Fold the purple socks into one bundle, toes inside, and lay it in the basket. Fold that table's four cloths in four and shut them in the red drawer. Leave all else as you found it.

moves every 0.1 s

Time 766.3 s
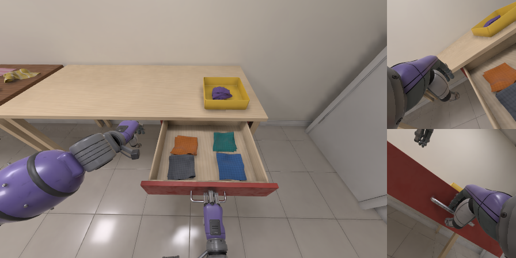C548 R513647284501571571501429571024t515528624i521566625m504568625r487567622e576600206 L446604332501595531499531405040t515481625i521425625m504426626r488425622e386571245 E500548

Rt500501500i500498500m500498500
Rt501504499i500497499m500499500
Rt501511497i500493498m500497499
Rt500499500i500501500m500501500r500498500
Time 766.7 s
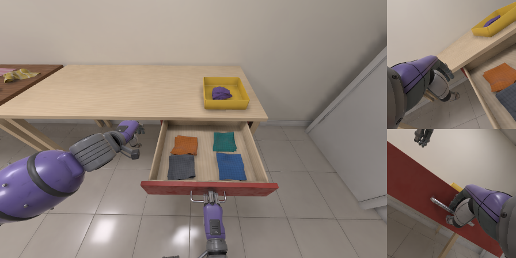C548 R513647284501571571501429571014t516534622i521562624m504566624r487565621e576600206 L446604332501595531499531405040t515481625i521425625m504426626r488425622e386571245 E500548

Rt500504499i500498500m500498500r500497500
Rt499494503i500503502m500499501
Rt500497502i500500501m500497501
Rt500503500i500498500m500499500
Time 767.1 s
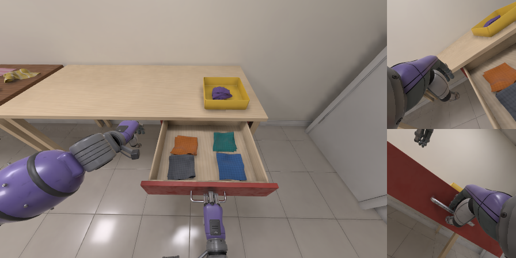C548 R513647284501571571501429571016t515532624i521562625m504564625r487563621e576600206 L446604332501595531499531405040t515481625i521425625m504426626r488425622e386571245 E500548

Rt502517494i500489497m500495498
Rt500499500i500500501m500499500
Rt499494502i500503501m500501501r500497500
Rt500500501i500501500m500500501
